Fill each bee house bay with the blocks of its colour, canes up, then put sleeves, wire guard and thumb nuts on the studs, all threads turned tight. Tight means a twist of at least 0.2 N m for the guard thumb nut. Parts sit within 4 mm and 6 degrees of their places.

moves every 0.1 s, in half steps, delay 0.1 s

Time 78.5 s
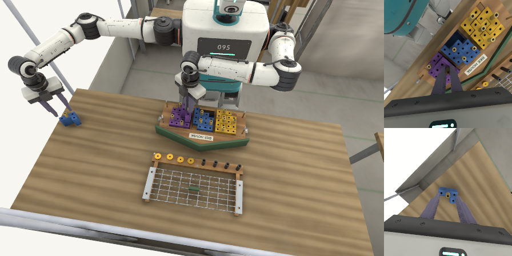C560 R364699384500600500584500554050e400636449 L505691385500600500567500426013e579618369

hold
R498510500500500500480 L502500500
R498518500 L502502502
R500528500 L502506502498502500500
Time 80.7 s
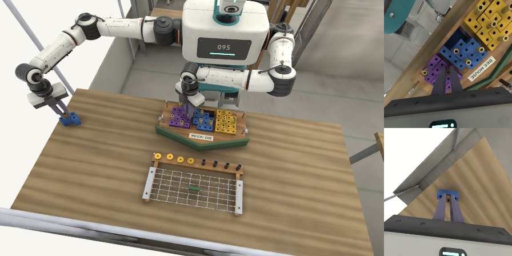C560 R363707384500600500584500554013e400637449 L505704386500600499567500425013e577624368

hold
hold
L500502500500500500510
L500502500500500500508
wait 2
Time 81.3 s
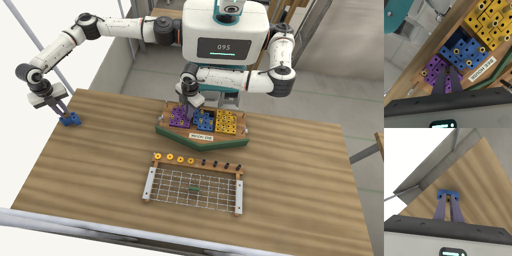C560 R363707384500600500584500554013e400637449 L505704386500600500567500425014e577625368

hold
hold
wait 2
R500494500 L500484500
R504484499 L502468498
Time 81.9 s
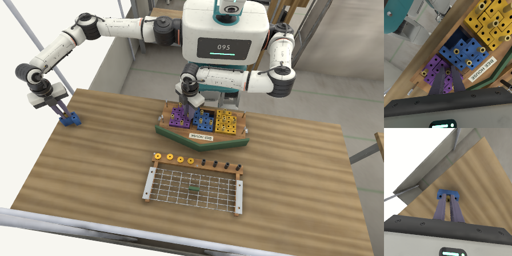C560 R363707384500600500584500554013e400637449 L505704386500600500567500425021e577624368

R517472495500502500500 L508456491500496500500e512474502
R536460490500504500500 L517452481500492500523e520470501
R564454482500508500500 L535466461500484500500e541480495
R587452476500512500500 L552486442500476500500e560494490
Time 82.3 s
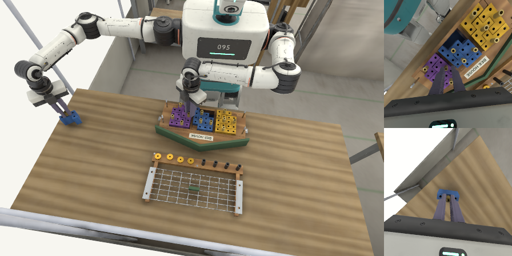C560 R369700382500600500585500552013e401636451 L508695382500600499570499428021e583619368

R606452471500514500500 L567498424500470500500e573500489
R617452468500514498500 L577500413500464500500e580502493
R620454471500514498500 L579500410500462500500e580502497
R620454473500514498500 L582500408500462498500e577506500
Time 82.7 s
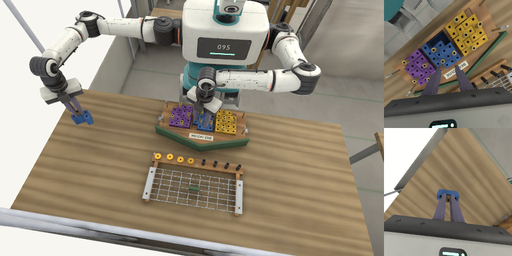C560 R389691376499600500590501544013e400636450 L521694368500600499583500444044e596619366

R622452475500516498500 L582500408500462498500e568502505
R621454481501516496500 L582500408500462500500
R620456485500514498500 L580498408500462500500
R621462489500514498500e508492438 L579500410500462500500
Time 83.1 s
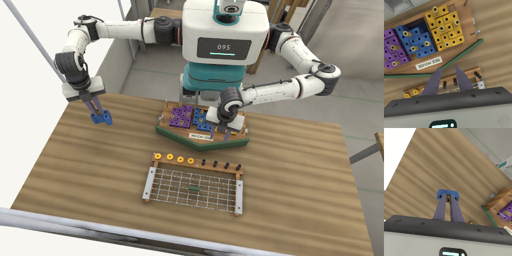C560 R415681371499600499594501534013e400636442 L539694348500600500596500471044e611620367

R623474493502516498500e510488439 L575506415498466500500
R622486499502516498500e512490437 L567512426498470498500
R623496506500516498500e516490436 L547526445498478498500
R622500512500516498500 L530536464498486500500
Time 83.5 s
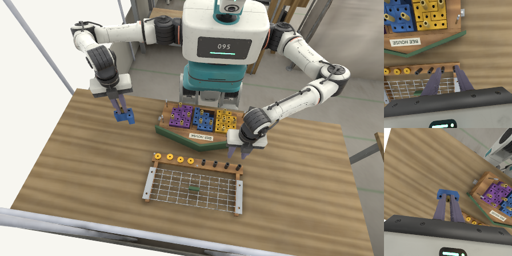C560 R445675370499600500598501521013e403634425 L556696328500600501600500499044e619624368

R623500516500514498500 L515534482498492500500
R622500522501514496500 L505524493
R623500526501516496500 L500512500
R623500530500516498500e554474414 L498504502
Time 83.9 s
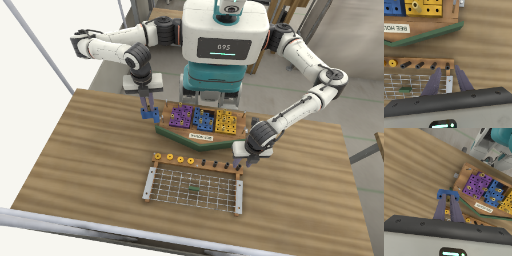C560 R471675375499600500599501510013e411631408 L559702324500600500600500504044e620627368

R624500534500516498500
R623500540500516498500
R625500544502516498500
R625500544502514498500
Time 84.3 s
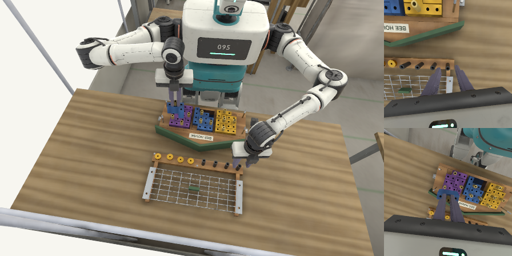C560 R494675381499600499600501500013e423626393 L559702325500600500600500504044e620627368

R619504543501514496500
R609510542501514496500
R586526534500512498500
R563542524500508498500
